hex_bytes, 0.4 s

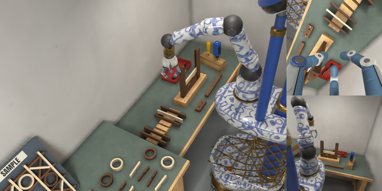R 2 1063 1255, -1 99 10, -87 -6 49, 30, tips 0 -23 146, 20 12 147, -20 11 147. Base. Camera 1395, -11 69 72, 99 15 0

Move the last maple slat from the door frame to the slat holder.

4BE78F7D07C9837457C9F800800800800800800800800800800800800
